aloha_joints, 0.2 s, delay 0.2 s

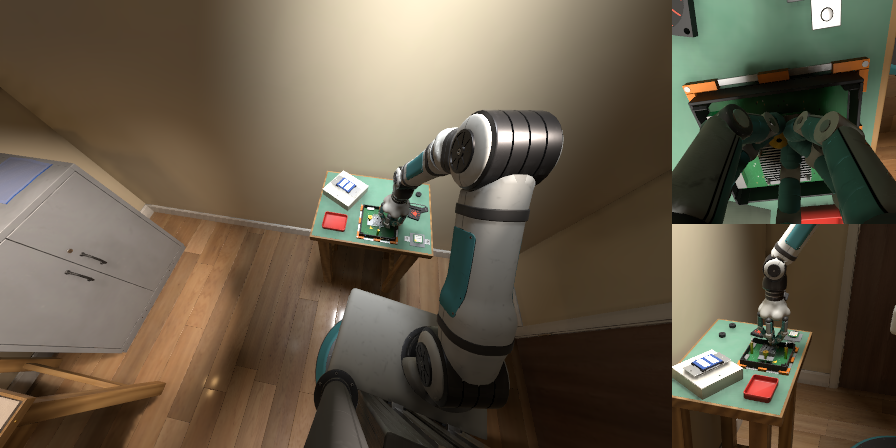R joints -17 38 110 0 33 -109, 533 145 50, -1 0 -100, -59 81 0, 9, tips 0 -12 145, 9 1 144, 6 8 145, -3 15 146, -7 -13 144. Torso joints 704. Camera 5 207 834, 48 16 -86, 31 -95 0
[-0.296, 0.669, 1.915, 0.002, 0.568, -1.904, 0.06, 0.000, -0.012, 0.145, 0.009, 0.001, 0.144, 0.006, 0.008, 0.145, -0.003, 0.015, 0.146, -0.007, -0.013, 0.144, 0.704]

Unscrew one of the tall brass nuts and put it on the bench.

[-0.298, 0.670, 1.911, 0.005, 0.557, -2.731, 0.00, -0.001, -0.007, 0.143, 0.002, 0.003, 0.140, 0.002, 0.002, 0.140, 0.000, 0.006, 0.141, -0.001, -0.006, 0.140, 0.704]
